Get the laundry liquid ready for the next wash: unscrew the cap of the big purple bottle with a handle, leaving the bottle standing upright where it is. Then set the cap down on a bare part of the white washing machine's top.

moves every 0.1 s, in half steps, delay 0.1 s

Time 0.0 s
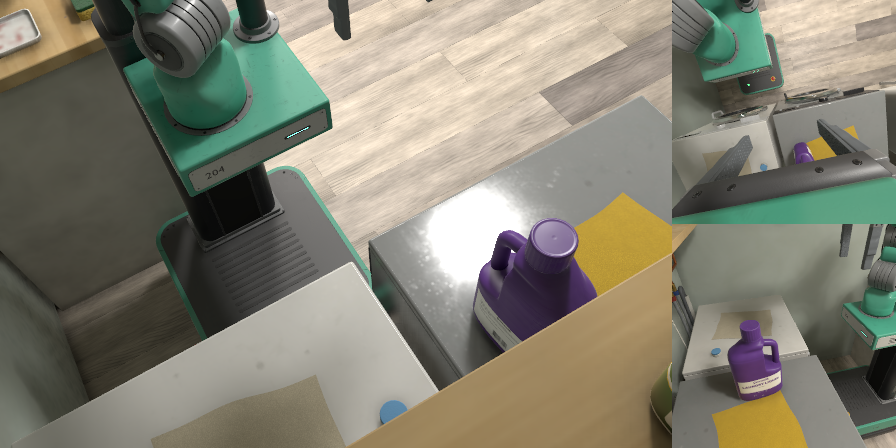C558 R506644419500600500587500549110e428605459

hold
R508504493498498495500
R523512481493496487500
R541520467487492478500
R556526457482490470500
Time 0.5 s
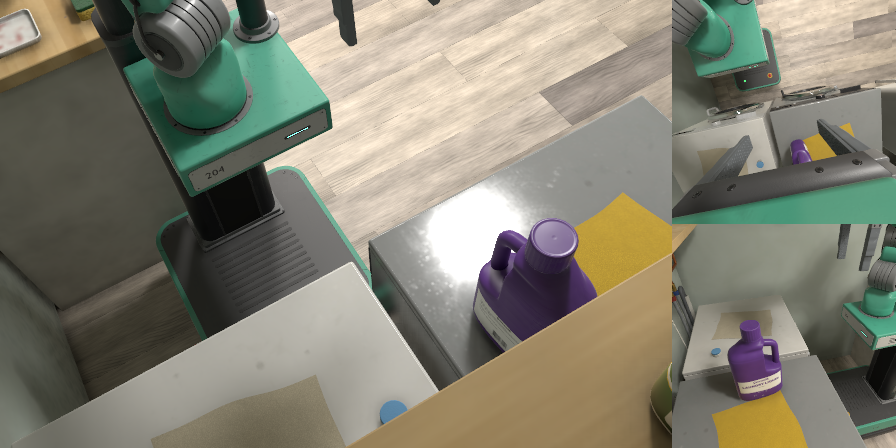C558 R509645417505600498586497551110e427605460

R566530451479488467500
R569532445475488465500
R570532442473492466500
R568530438470500467500
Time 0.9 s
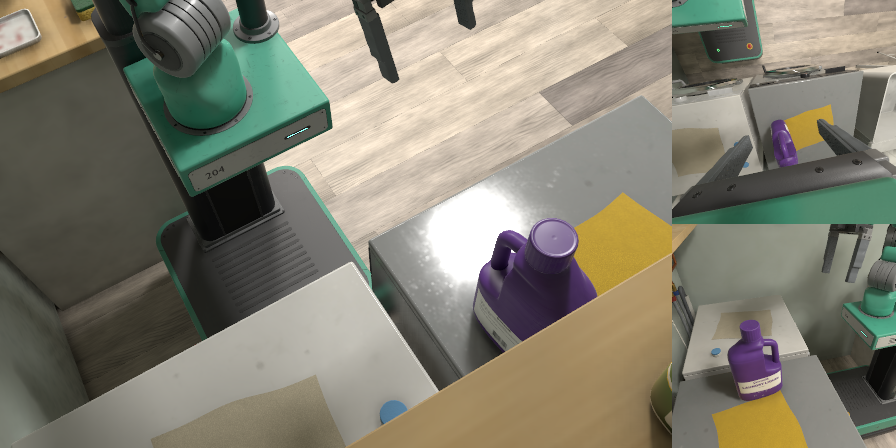C558 R523652407528594484580486559110e423607462

R566532437471508469500
R563532438469514473500
R560530441467520476500
R555530441465524480500
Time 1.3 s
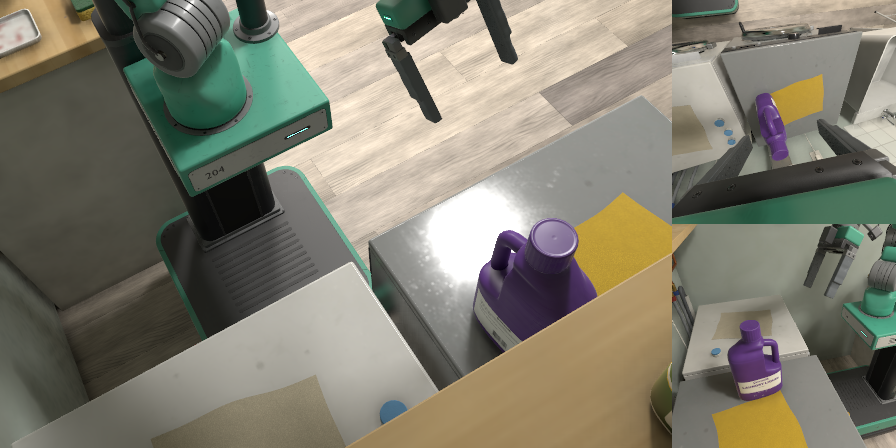C558 R533657396541585467581483557110e423608461

R550528442467528485500
R545526442467530490500
R542526445468532493500
R540526449471534496500
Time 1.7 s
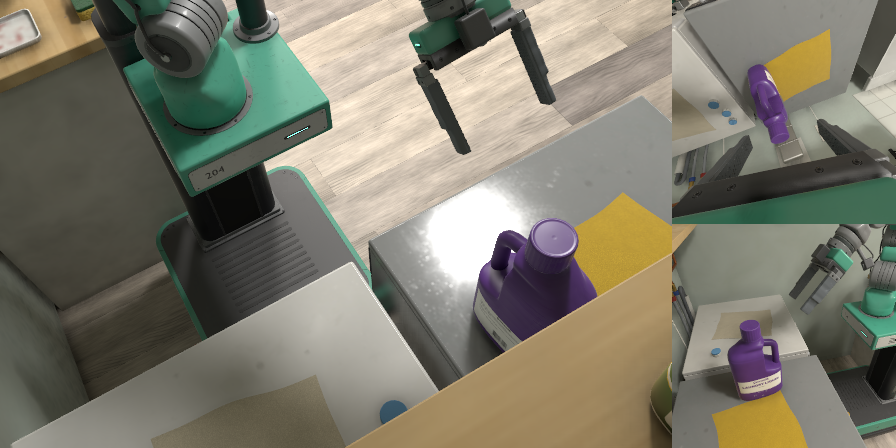C558 R544663384539570441589487543110e434609458

R537524449471536499500
R534524450474536502500
R532524451475536505500
R531524453478538509500
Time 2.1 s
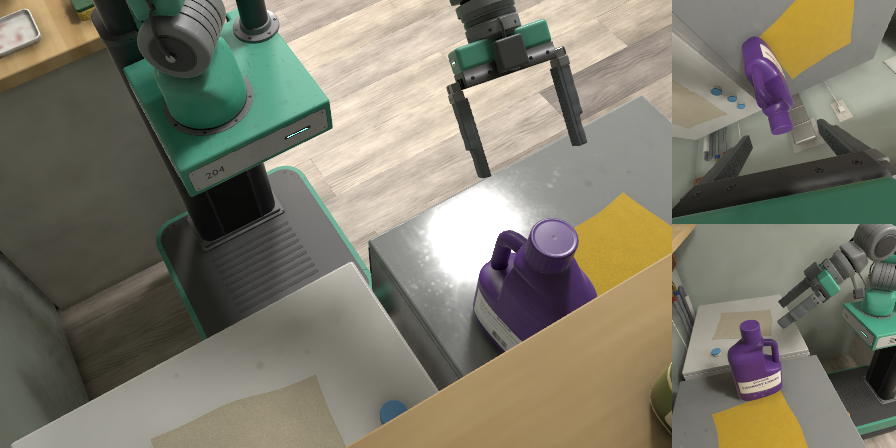C558 R550667376525561425596492525110e449612456

R528524458482534509500
R522522466489528508500
R511514479493518505500
hold
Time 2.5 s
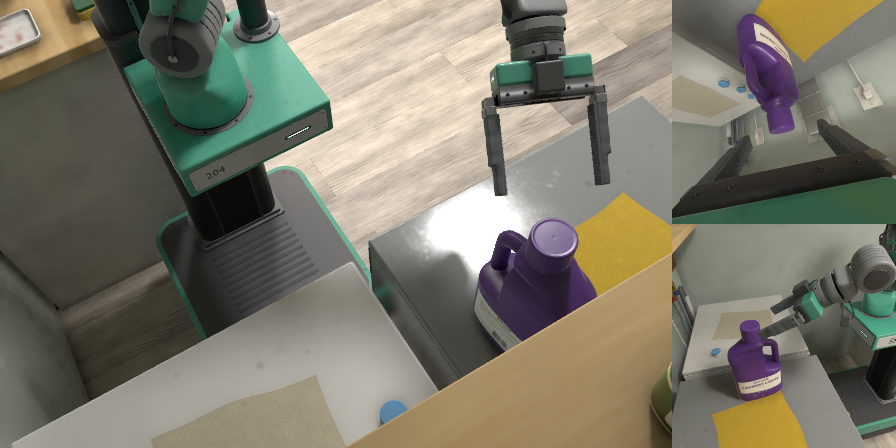C558 R555672368504554416600500504110e476625454

hold
hold
R500500500
R502502496500500500488
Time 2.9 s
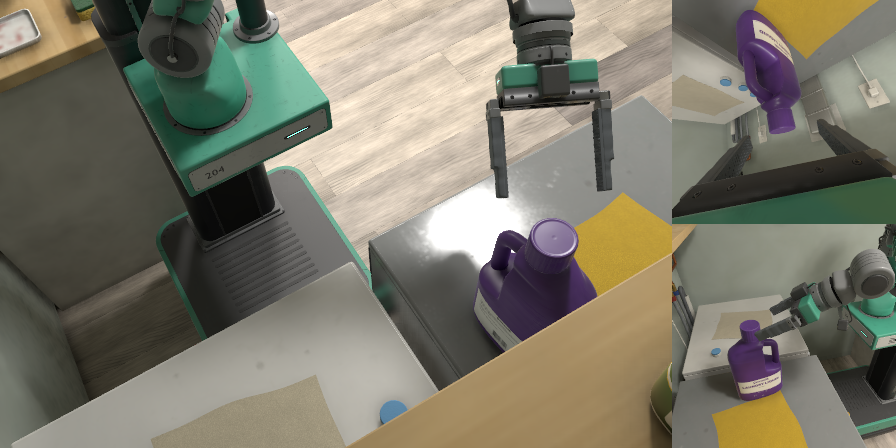C558 R555672368503553415600500503110e477626454

R497510483
R492518467500500500475
R490526454500502500500
R490528450500502500472
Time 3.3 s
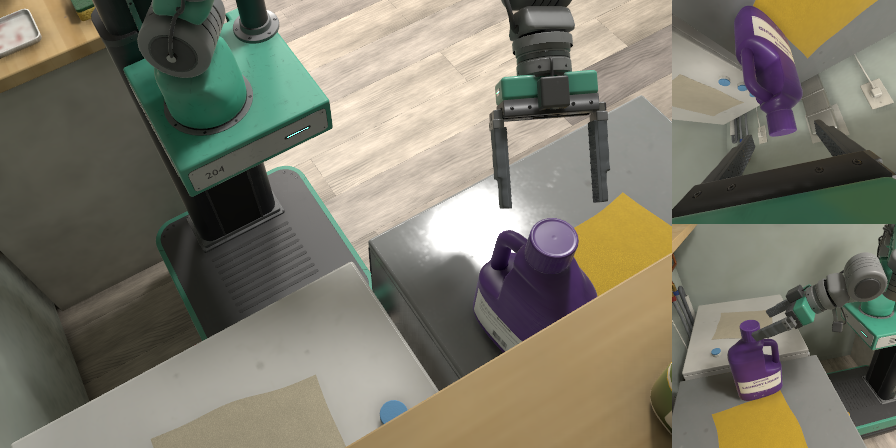C558 R554674364503553415600500503096e477626453

R495530448
R499530450
R498524461
R500518473500500500500
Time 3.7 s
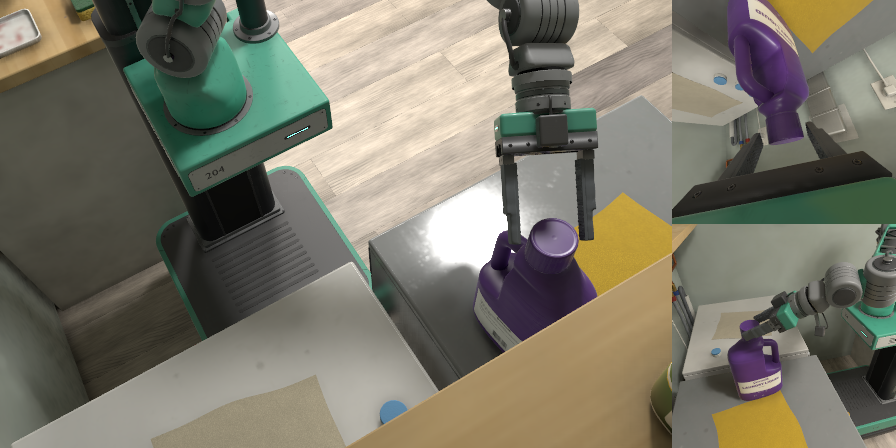C558 R553680355502553415600500502073e478628448

hold
hold
R500500500
R500500500
R500500500500500500471
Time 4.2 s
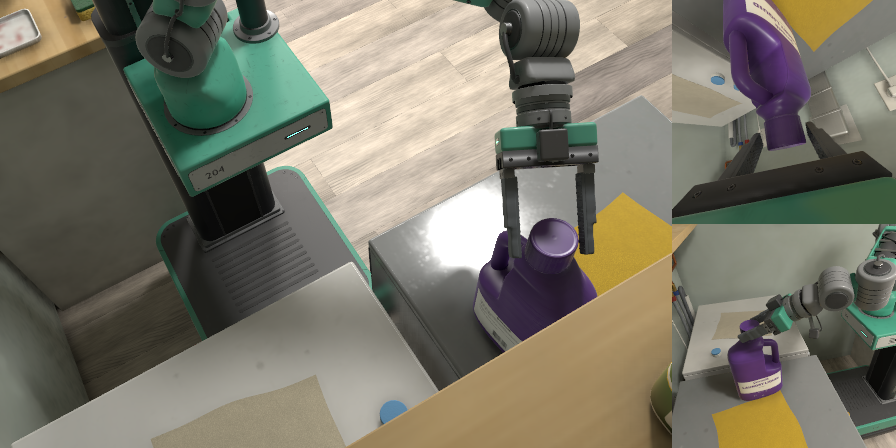C558 R553681352502553415600500502073e478630447

hold
hold
hold
hold
hold
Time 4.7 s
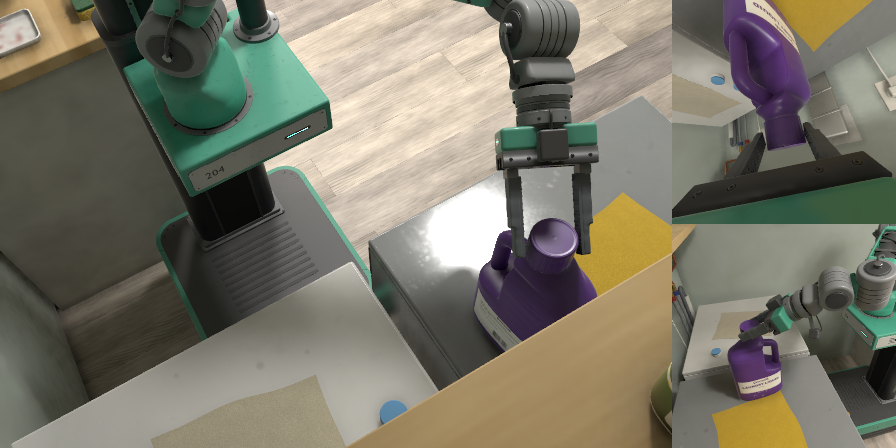C558 R553681352502553415600500502060e478630447

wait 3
R498508499
R498520499503500499500
R498528499504500500500
R498536499
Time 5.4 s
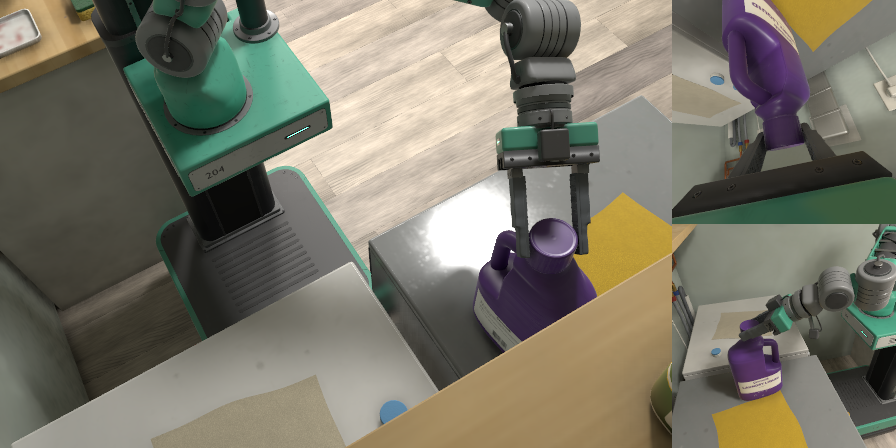C558 R553681352502553415600500502056e479630447

R498540499506492501500
R499540497506478501500
R501540498506466501500
R504540497505460503500
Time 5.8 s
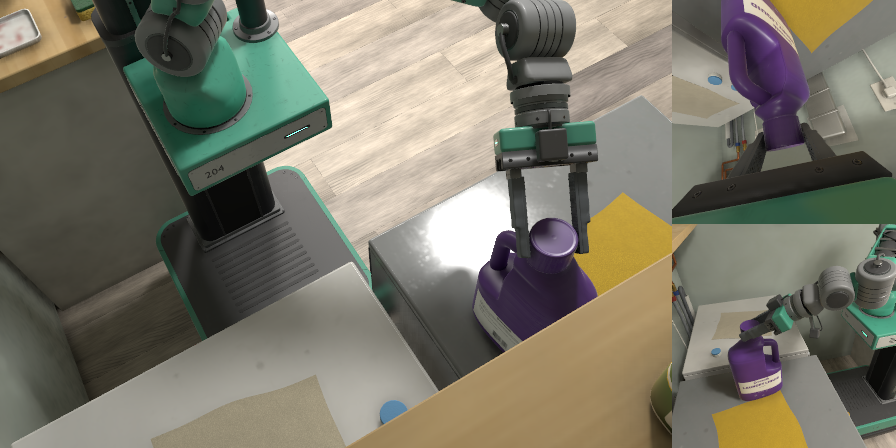C558 R554681352509553415600499510057e472625447

R505538498507458504500
R504538500506458505500
R504538502506458505500
R504538502506458505500
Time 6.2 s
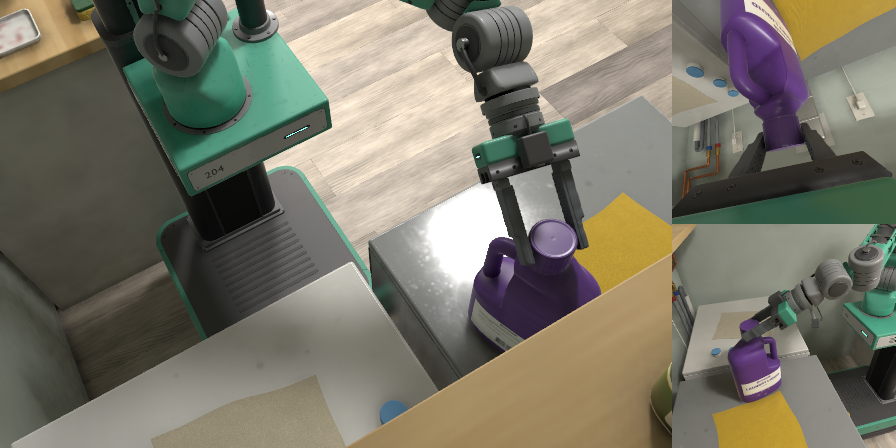C558 R554681352529553420594499534057e459619447

R504538502506458505500
R504538502504458505500
R503538504504468505500
hold
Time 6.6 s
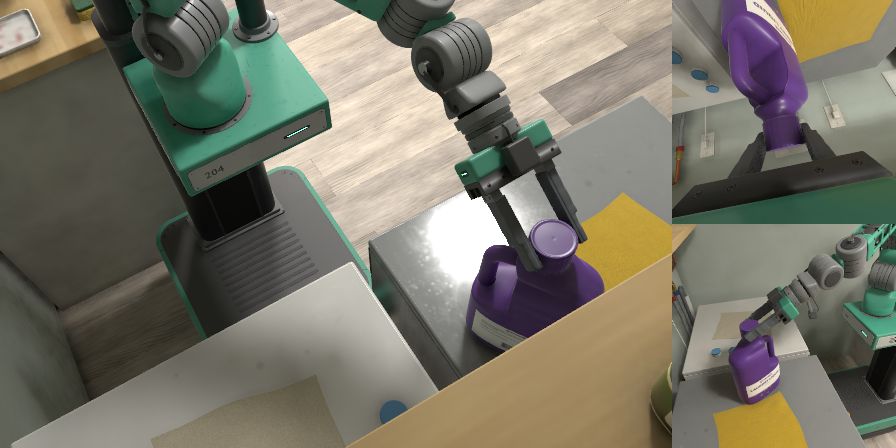C558 R555681352548553430583499556056e450616447

hold
hold
R499526502504496505500
R499514502503496504500
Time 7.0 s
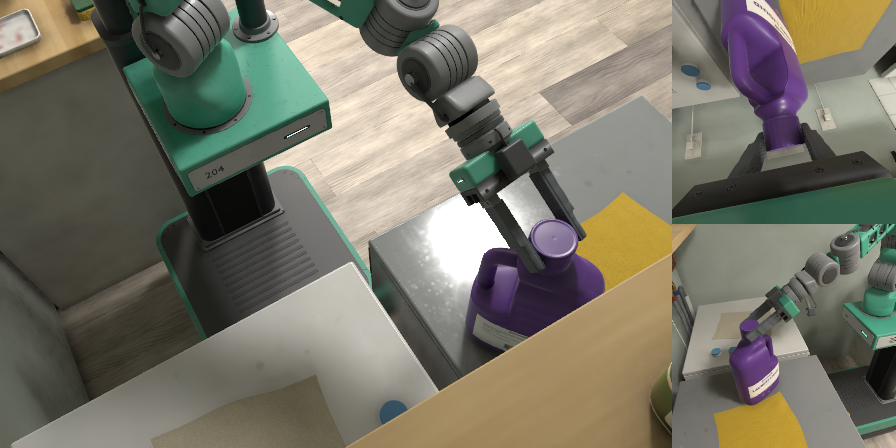C558 R556681353551552432581499559056e449615447

R499506502501498503500
R497500501501504503500
R496498500499514502500
R496498498499524502500
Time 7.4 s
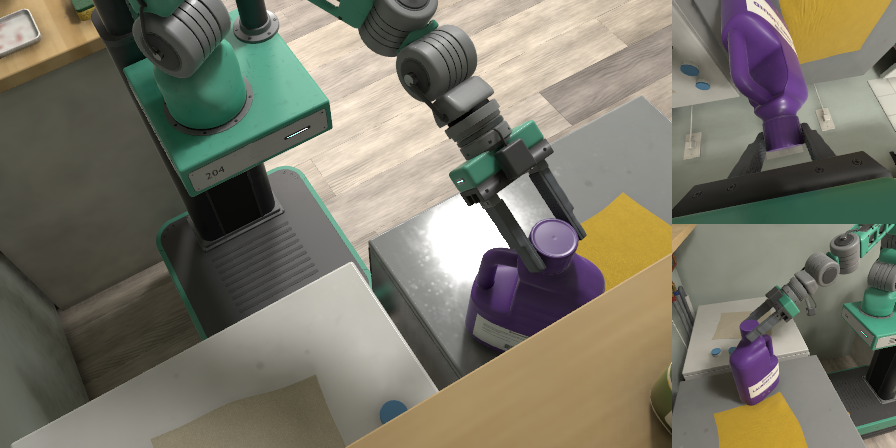C558 R556681353551553432580499559056e448615448

R496498498501532503500
R497498496499536502500
R495498497499536502500
R493498496499536502500
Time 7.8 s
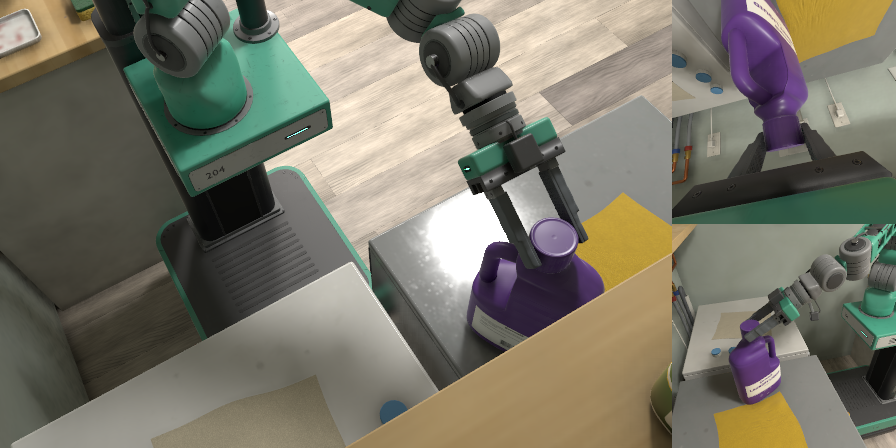C558 R555681353538553424590499544056e455617448

R493498496501536503500
R495498497501536503500
R494498499499534502500
R496500500499530502500
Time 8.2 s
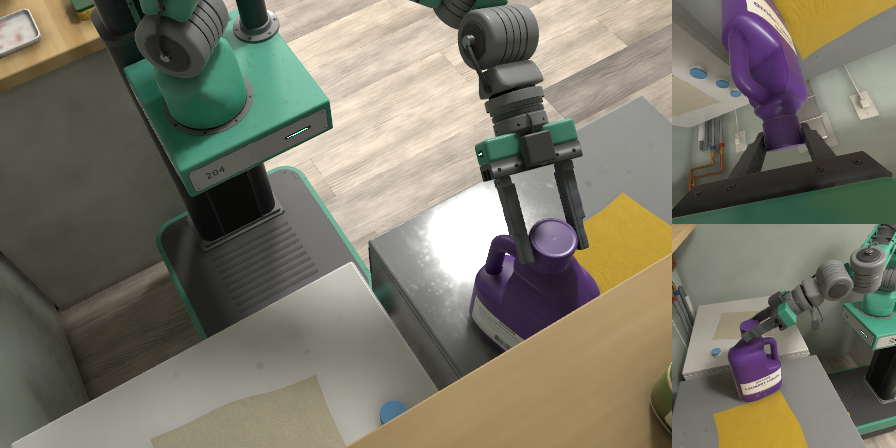C558 R554681352516553417598499519056e470624447

R496512500502518501500
R498526499504508502500
R498536499505500503500
R499544497507498504500
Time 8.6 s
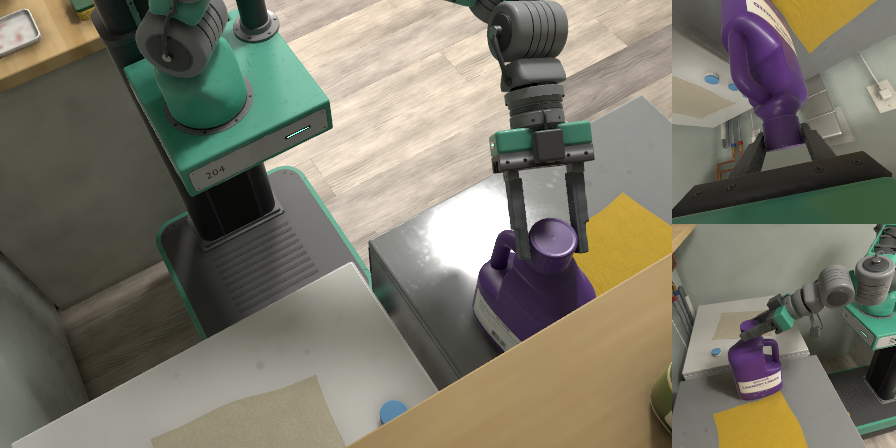C558 R554681352508553415600499508056e474627447

R499544497507486504500
R501544498507472504500
R504544497507460504500
R504544500507458504500
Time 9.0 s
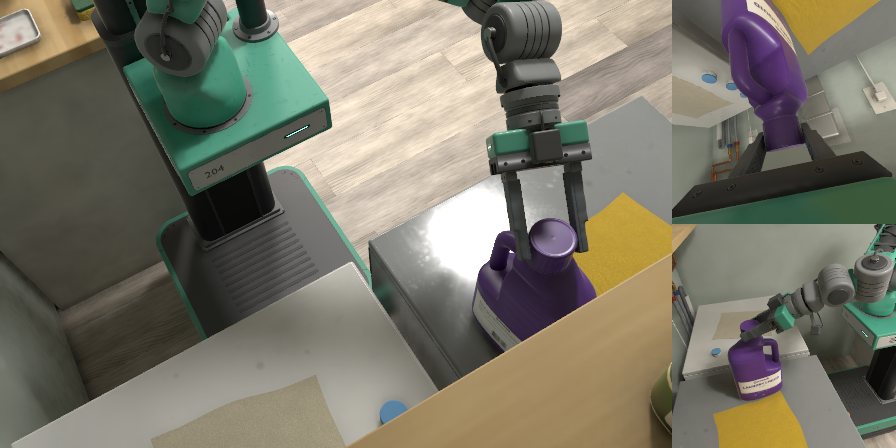C558 R554681352513553416599499514057e471625447

R506544501506458505500
R506544501506458505500
R505544503506456505500
R504544505506456505500
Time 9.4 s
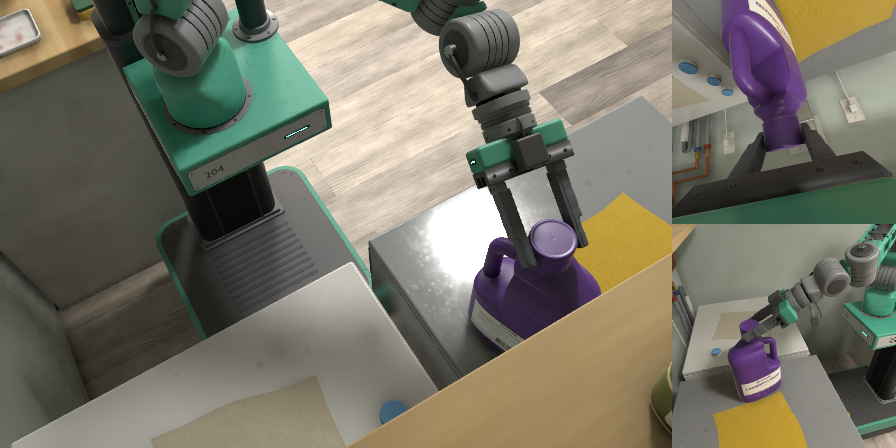C558 R555681352533553421593499538057e459619447

R504544505506456505500
R504544506505460507500
R502544505505472507500
hold
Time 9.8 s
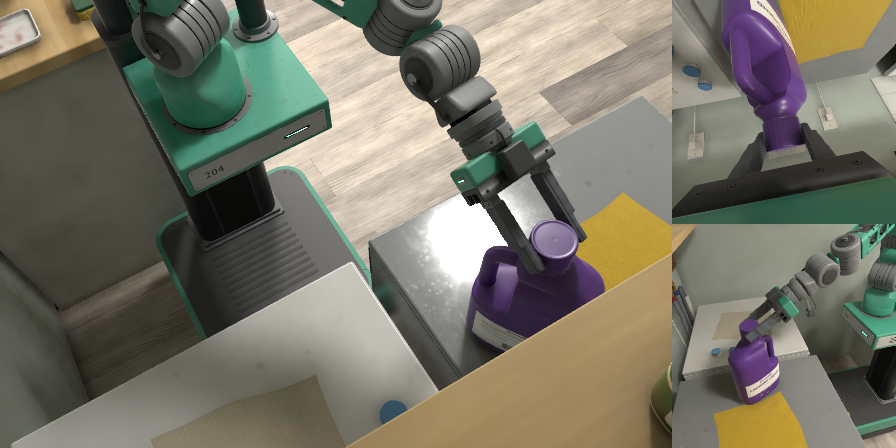C558 R556681352552552432580499560056e449615447

hold
hold
R499528506504496505500
R497516505503496504500
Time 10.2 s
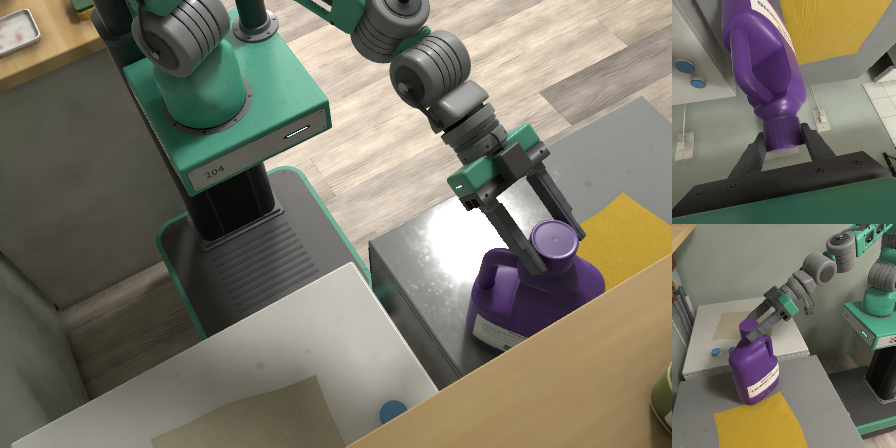C558 R556681352554552434577499564056e448615447

R497506505501498503500
R497498505501502503500
R496498503501516503500
R495498502501528503500
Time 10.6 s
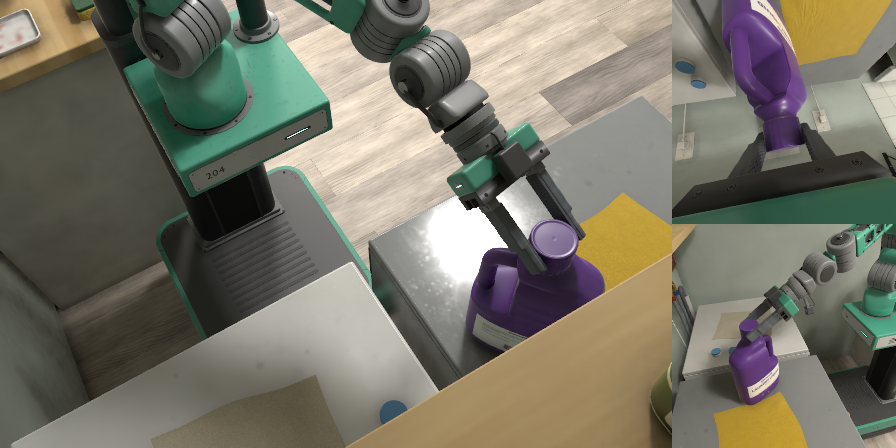C558 R556681353554552434578500563056e447615447

R496496500499540502500
R495496497499544502500
R495496497499544502500
R495496497499544502500
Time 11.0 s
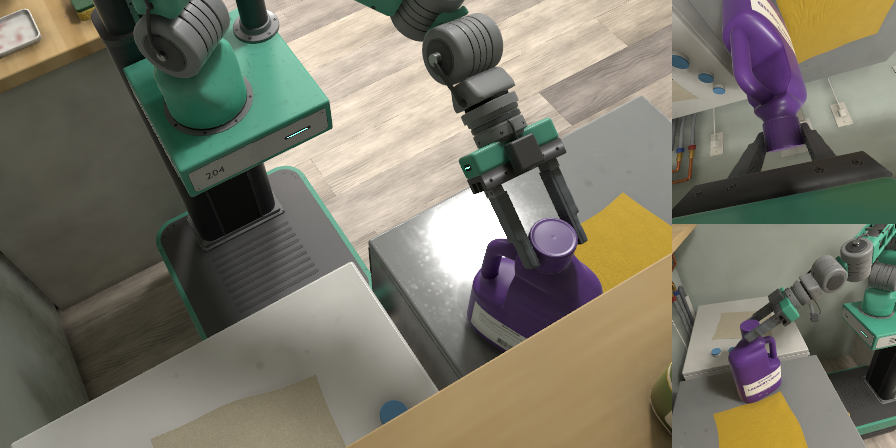C558 R555681352533553422592500538056e458618448

R492496498499542502500
R494500499502536501500
R494514499504522502500
R496530498505510503500
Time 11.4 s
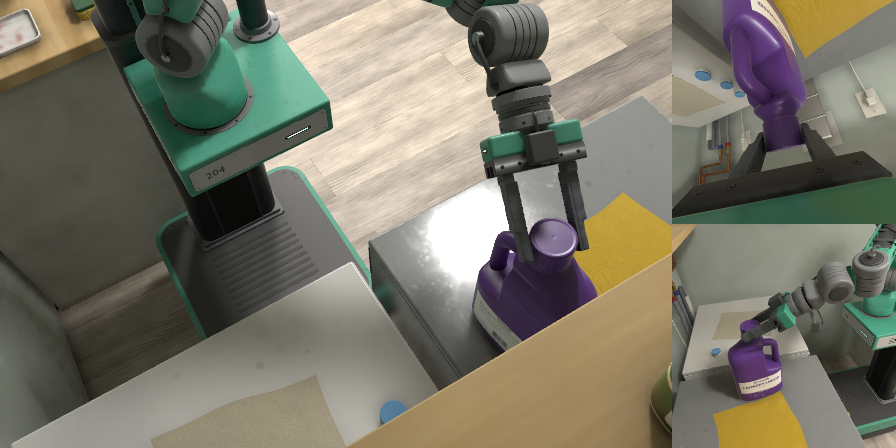C558 R554681352515553416599499517056e468623448

R496542500
R496552498507498504500
R498554499509486505500
R500554500509474505500
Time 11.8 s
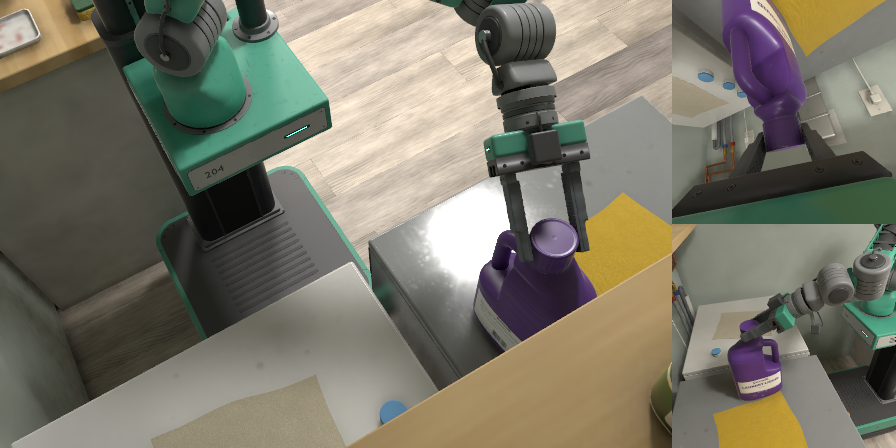C558 R554681352515553416599499517056e470624447

R501554498509462505500
R501552498508458506500
R502548501506456505500
R504548502506456505500
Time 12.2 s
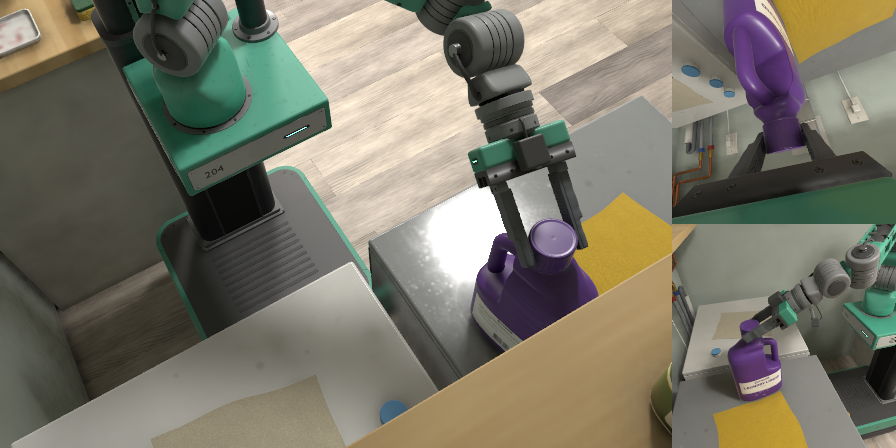C558 R555682352531553421593499536056e461620447

R504548505506458505500
R504548505505458507500
R504548506505458507500
R502548505505458507500
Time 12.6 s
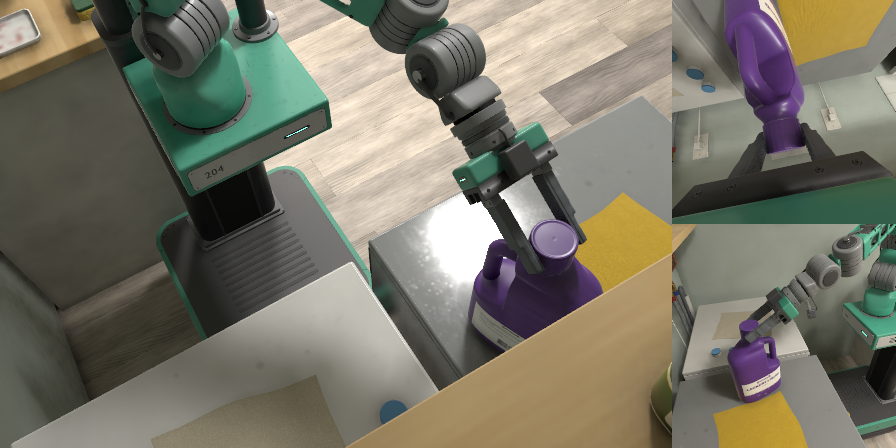C558 R556682352550553431581499558056e451616447

R499548506505474507500
hold
R497548505505494507500
hold
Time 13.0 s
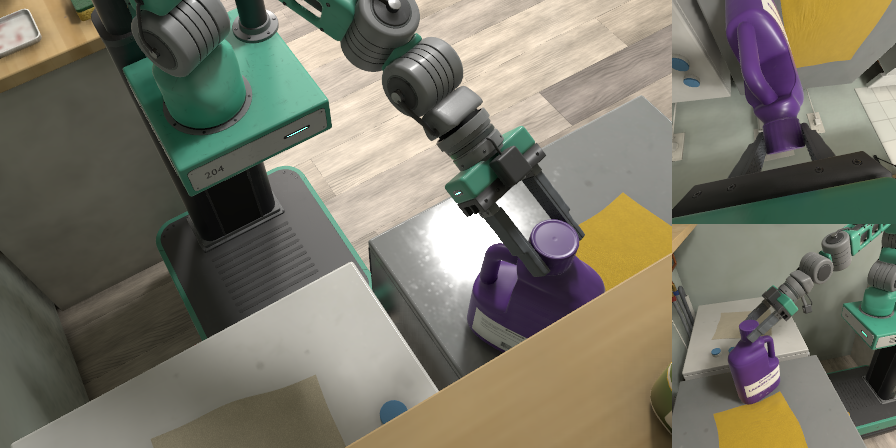C558 R556682352559553439573500569056e446615446

hold
hold
R497530505504496506500
R497514505501496503500
R497502505501498503500
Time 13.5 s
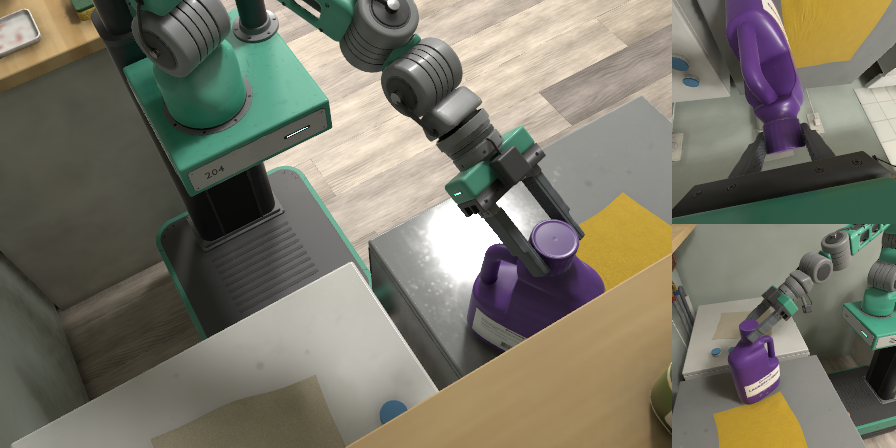C558 R556682353559553439572500569056e446615446

R495494504499502502500
R495492502500514500500
R495492502499526502500
R497492501499532502500
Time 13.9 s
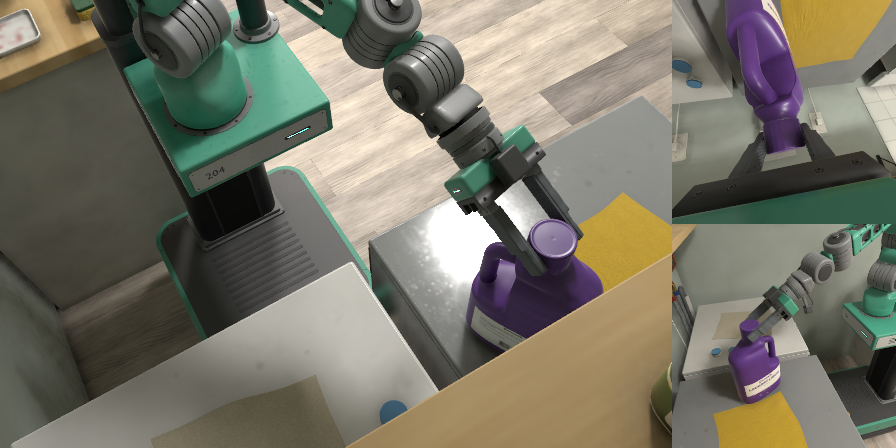C558 R555682353556553436576499566056e446615447

R496492498499536502500
R495492497498538499500
R495492497497536501500
R496492500497534501500
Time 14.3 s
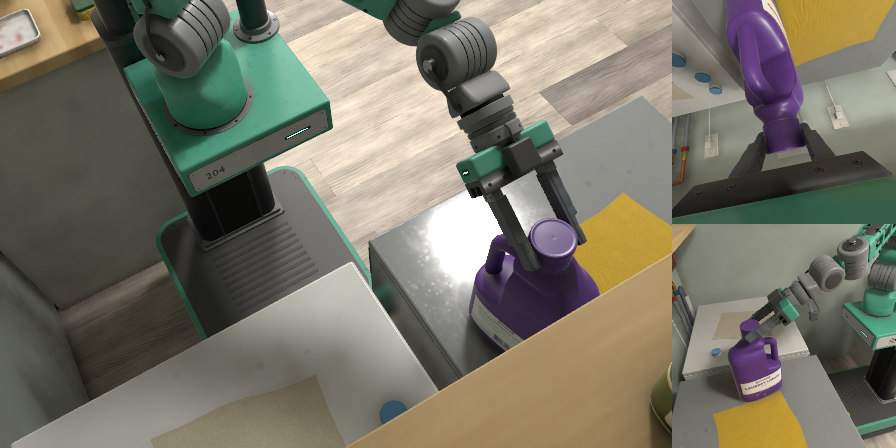C558 R555682352537553424590500544056e455617448

R494494499499530502500
R496508500502520501500
R496524498504508502500
R498536499505502503500
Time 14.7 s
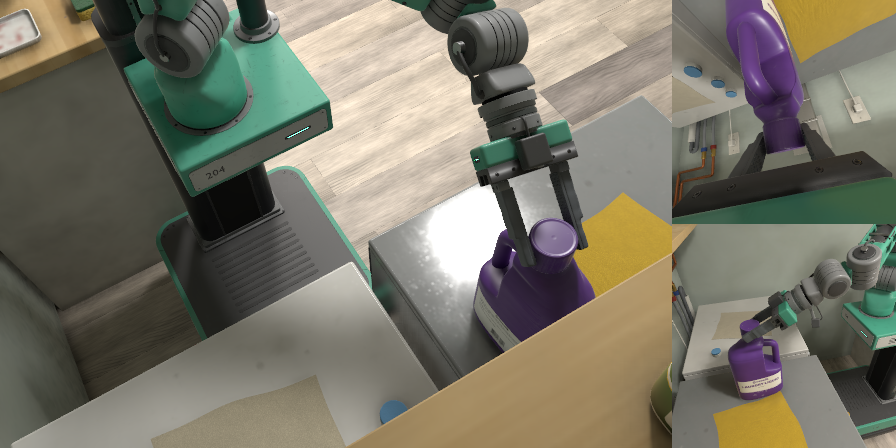C558 R554682352526553420595499530056e462620447

R498546499507498504500
R501548498506486505500
R501548498506472505500
R503548499506460505500
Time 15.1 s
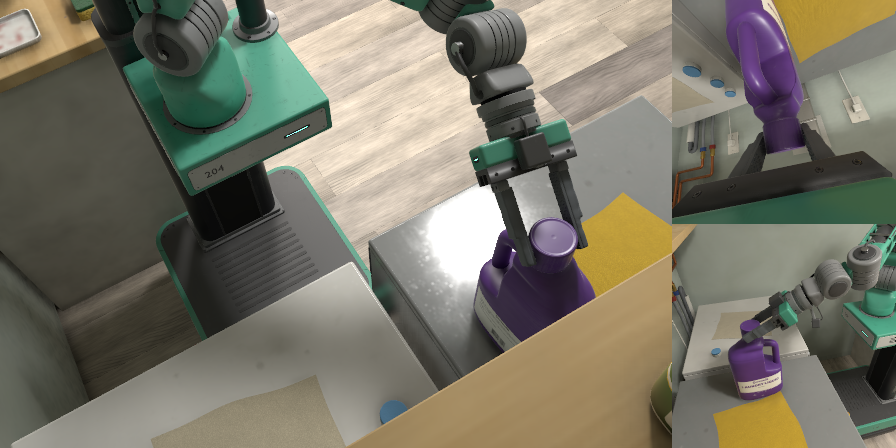C558 R555682352529553420594499534056e462620447

R504548502506458505500
R503548504506458505500
R503548504506460505500
R503548504505460507500
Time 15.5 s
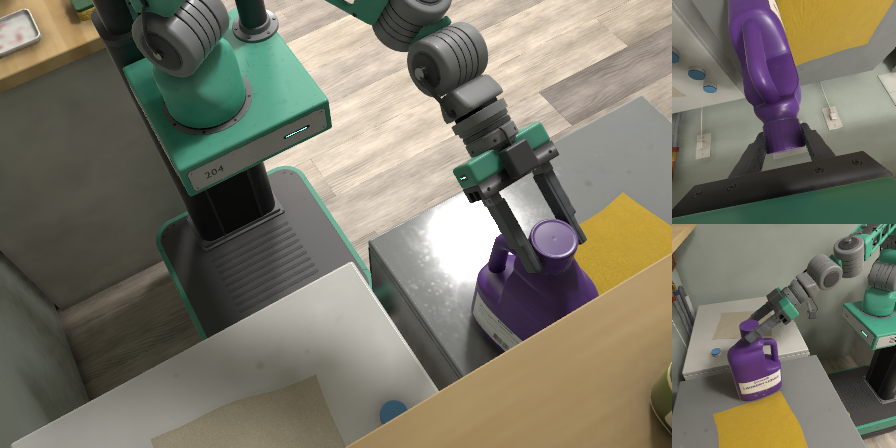C558 R556682352550553432581499559056e450615447

R502548505505460507500
R502548505505460507500
R501548507505462507500
R501548507505474507500
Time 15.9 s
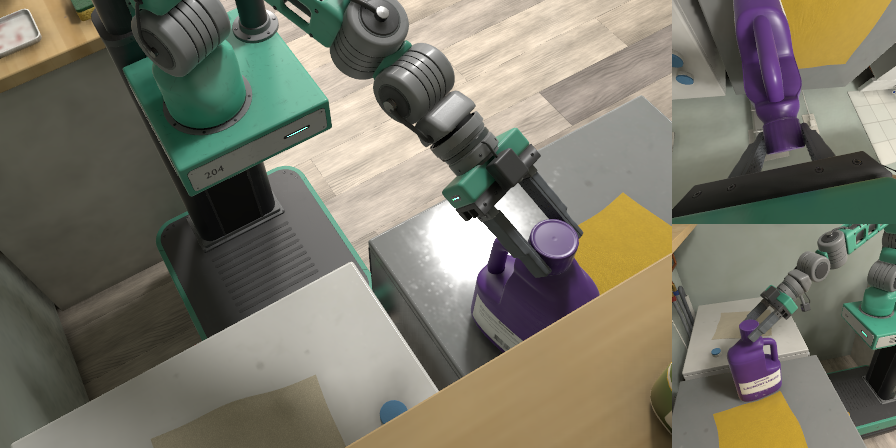C558 R556682353564553444566499575056e445614446

hold
hold
hold
R499536506504488506500
R501524507502476505500
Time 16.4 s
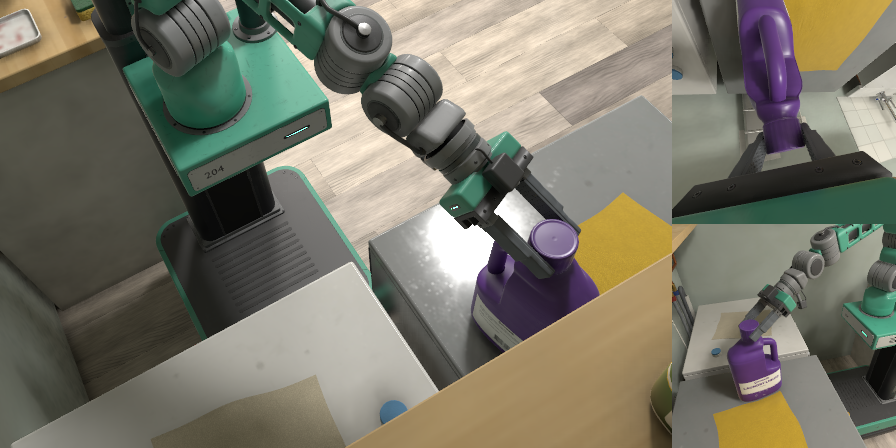C558 R556682353568553449560500580056e444614444

R501522507502466505500
R502522510502462505500
R502522510502458505500
R502522510500458504500
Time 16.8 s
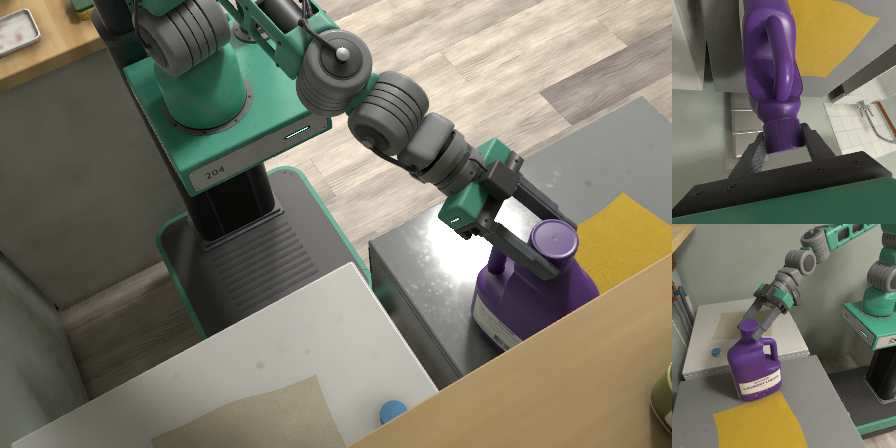C558 R557682354577553464542500591056e444616439

R500522509500458504500
R499522511500458504500
R499522511500458504500
R499522511500458504500
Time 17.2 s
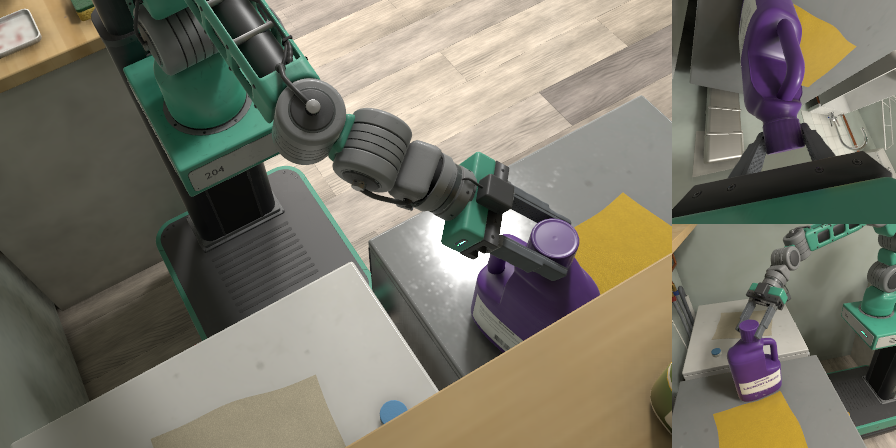C558 R557682354583553483521500598056e445618431

R501522512500456504500
R499522511500456504500
R499522511498458504500
R498522513498458504500
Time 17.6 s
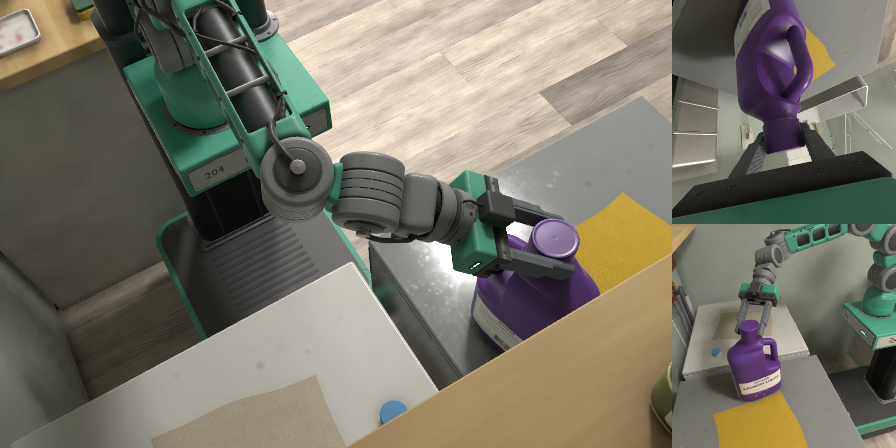C558 R557682355584553508491500600056e449628414

R497522510498464504500
R497520510498470504500
R496508507499482502500
R498496508500490500517
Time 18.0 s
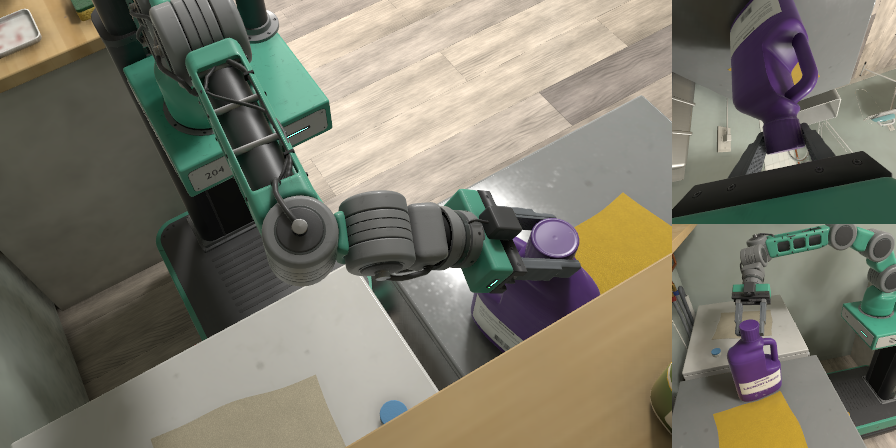C558 R557682356581553523473500596056e452636404

R497492505
hold
R497492505498498499500
hold
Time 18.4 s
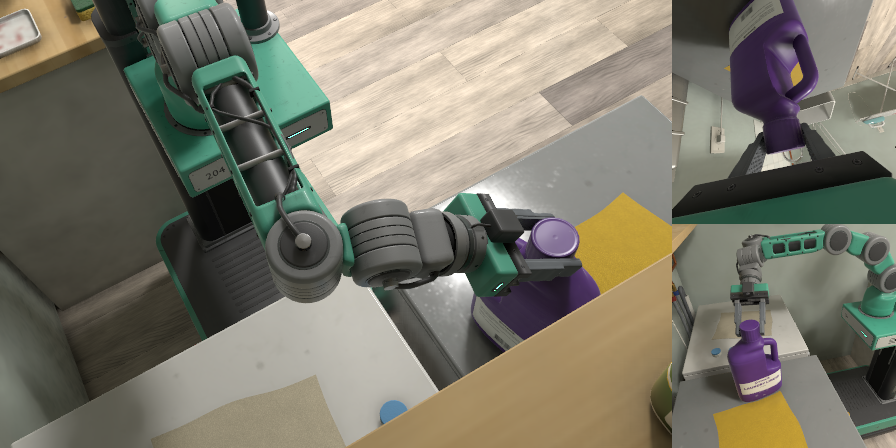C558 R557682357580553527469499595056e453639402

hold
hold
hold
hold
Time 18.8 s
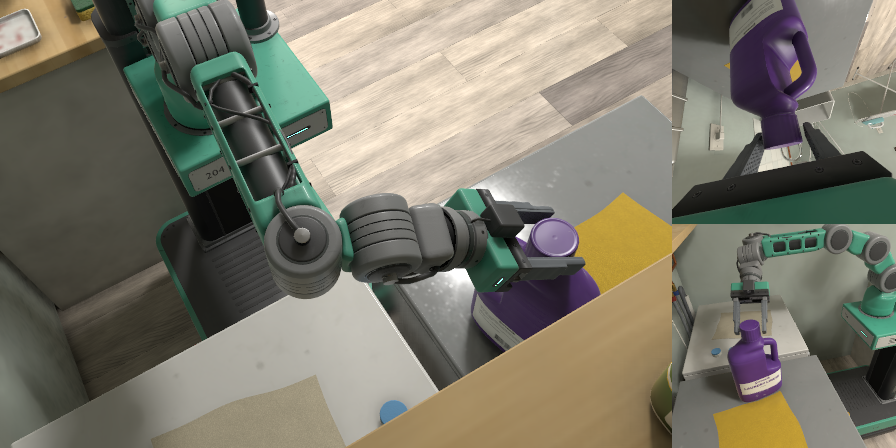C558 R557680357581553527468501595072e453638402

hold
hold
hold
hold
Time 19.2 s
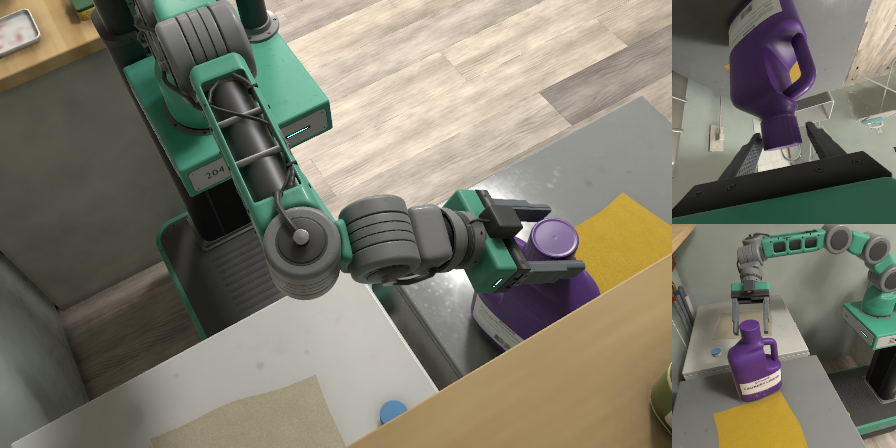C558 R557681357580553527468500595073e453638402

hold
R501500494500510500500
R504500488500522500500
R503498490500534500500
R501498494500538500500
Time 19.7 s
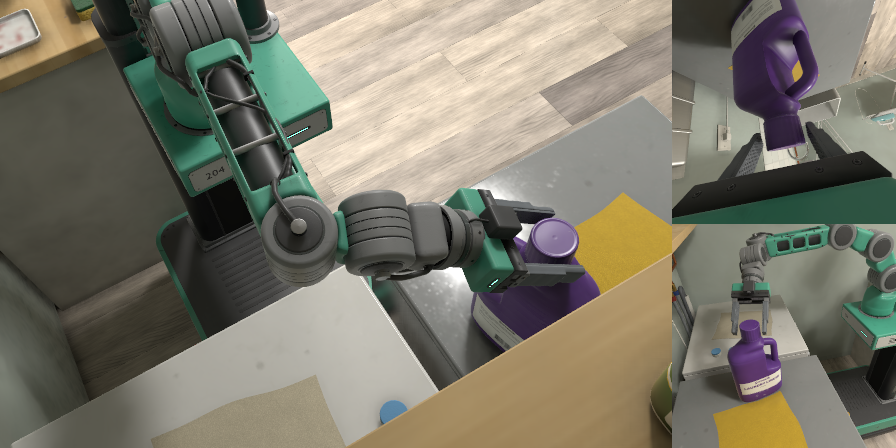C558 R557681356583553520476500597073e452635405

R498500495500542500500
R498500495500542500500
R498500495499542502500
R500500496499542502500
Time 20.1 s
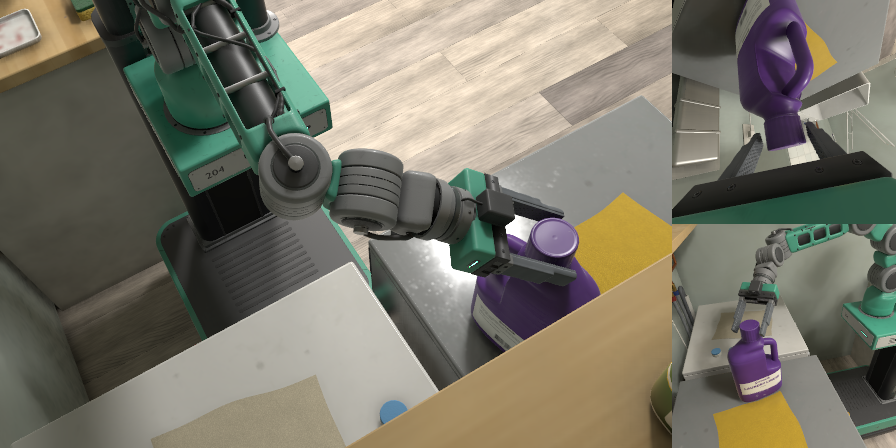C558 R557681355585552498503499600073e447624420

R498500495499544502500
R498500495500544500500
R498500495500542500500
R498500495499542502500
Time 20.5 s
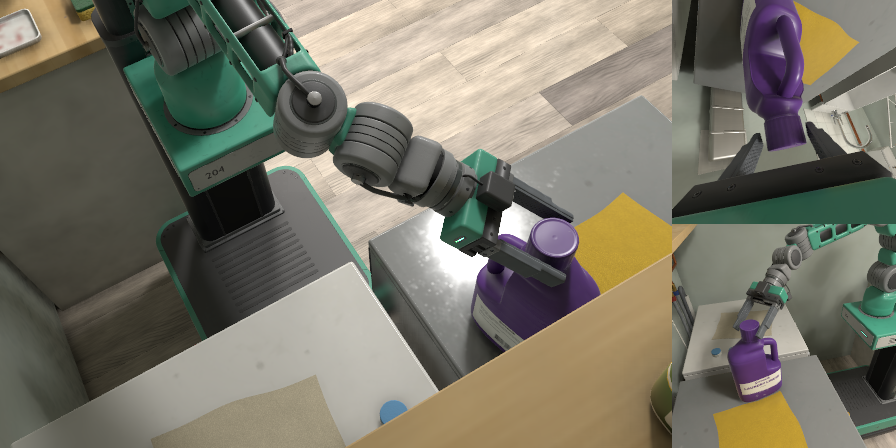C558 R557681354580553472534499594073e444616436

R498500495499542502500
R498498495500544500500
R498498495500542500500
R498500495500542500500
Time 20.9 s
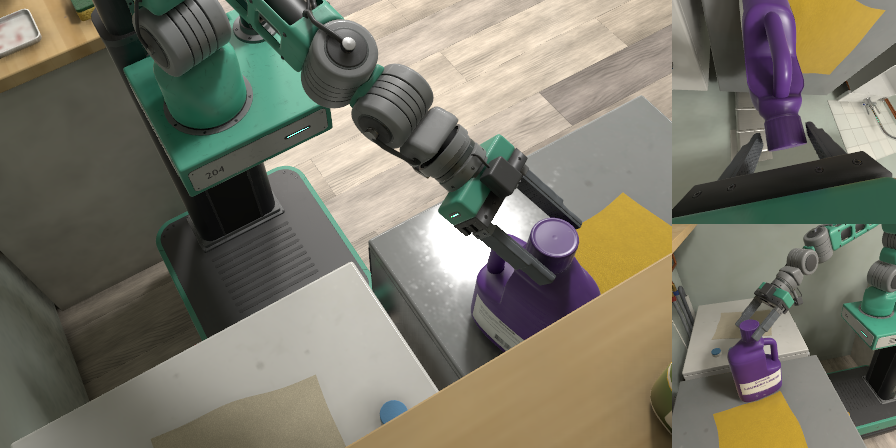C558 R556681353571553453555499583073e443614443

R497500496499542502500
R496500498499544502500
R497500496500544500500
R497500496500544500500
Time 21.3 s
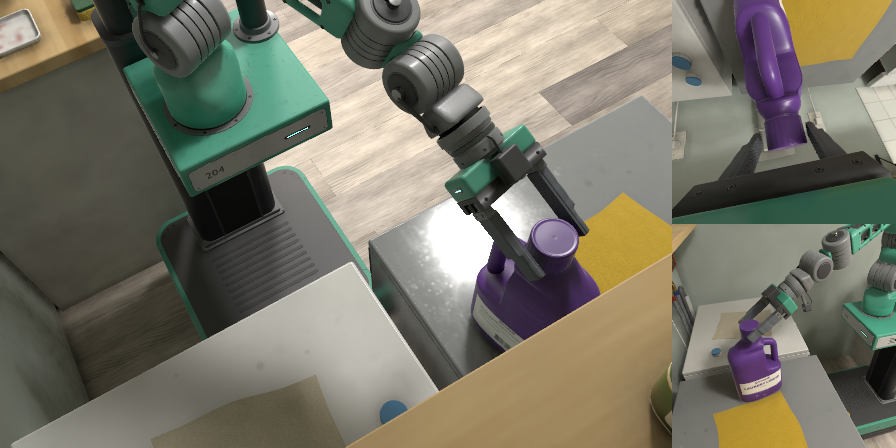C558 R556681352553553434578500563073e448615447

R496500495500542500500
R497498496499542502500
R495500497500542500500
R496500498500542500500
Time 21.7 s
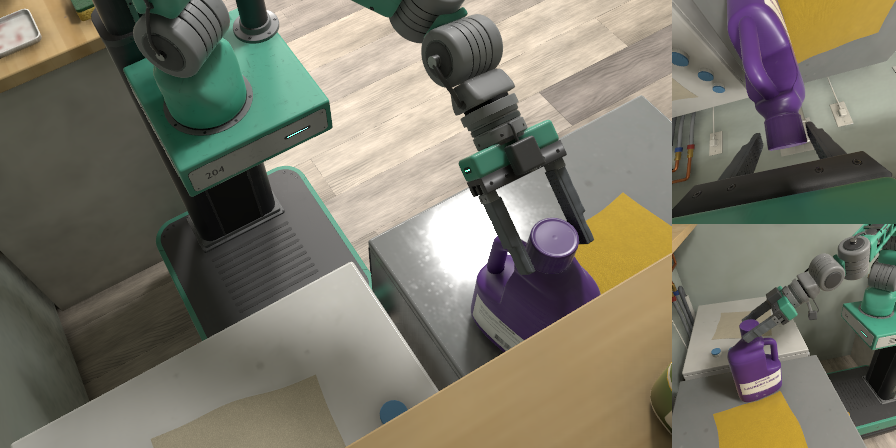C558 R555681351536553423591500543073e455617447

R496502498500538500500
R498502499499530502500
R498502499499518502500
Re511516501
